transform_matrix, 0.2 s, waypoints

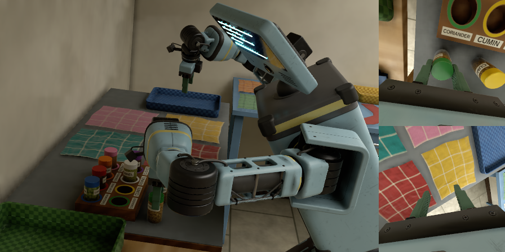R 449 -461 230, 2 -35 -94, -18 -92 34, 54. L 455 142 63, 1 1 -100, -1 -100 -1, 42. Base. Camera 329 1273 720, 5 -93 -35, -99 -9 11
right matrix: 0.983 -0.181 0.021 0.449 -0.163 -0.922 -0.352 -0.461 0.083 0.343 -0.936 0.230; gripper: 0.054
left matrix: 1.000 -0.013 0.011 0.455 -0.013 -1.000 0.008 0.142 0.011 -0.008 -1.000 0.063; gripper: 0.042
base: 0.000 0.000 0.000

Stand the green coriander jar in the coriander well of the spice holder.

left matrix: 1.000 -0.013 0.010 0.455 -0.013 -1.000 0.008 0.142 0.010 -0.008 -1.000 0.063; gripper: 0.037
